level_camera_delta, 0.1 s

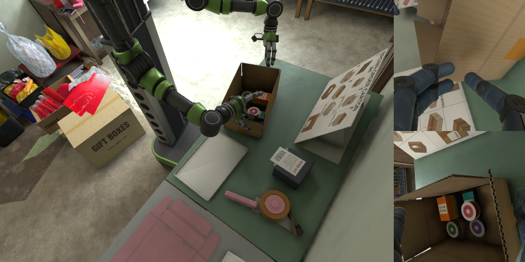R 97 807 586, 60 73 34, -41 64 -66, 126, tips 0 -75 146, 12 74 146, -12 74 147. L 205 834 874, -11 46 -88, -10 88 47, 12, tips 0 15 146, 12 -14 147, -12 -14 146. Base. Camera 1007, -14 84 53, 99 16 0

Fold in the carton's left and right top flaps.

R500500500500500500499t500500500i500500500m500501500 L500503501500497502500t500500500i500500500m500500500 B500500500
